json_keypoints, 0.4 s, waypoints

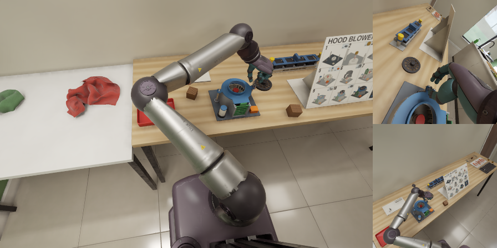R 509 -218 125, -1 -5 -100, -11 -99 5, 22, tips 15 28 124, 24 64 125, 7 66 125, -10 40 63, -22 40 57. Base. Camera 11 146 646, 51 -7 -86, -13 -99 0
{"arm": {"points": [509.4, -211.1, 245.1, 510.9, -196.8, 124.1, 506.1, -238.5, 126.4], "thumb": [15.0, 28.3, 124.0], "index": [23.8, 64.4, 124.9], "middle": [6.8, 66.2, 125.2], "ring": [-10.0, 40.4, 62.6], "little": [-21.6, 39.5, 56.5]}, "base": [0.0, 0.0, 0.000]}

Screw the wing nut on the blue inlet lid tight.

{"arm": {"points": [502.0, -208.2, 245.5, 493.0, -198.1, 124.4, 520.3, -230.1, 127.0], "thumb": [14.4, 27.8, 123.7], "index": [23.9, 65.0, 125.0], "middle": [7.0, 66.3, 125.1], "ring": [-10.0, 40.5, 65.4], "little": [-21.6, 39.5, 58.5]}, "base": [0.0, 0.1, 0.000]}
